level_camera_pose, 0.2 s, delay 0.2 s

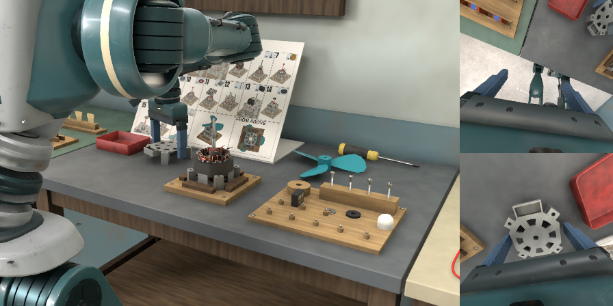R -150 409 1251, 1 100 0, -65 1 76, 104. L -416 190 1143, 0 100 0, 94 0 -35, 110. Base. Camera 435, 0 32 95, 100 -1 0
R462602563501600500435501576104 L396547536500600500594500465110 B500500500

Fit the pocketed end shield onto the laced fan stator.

R462602563501600500435501576082
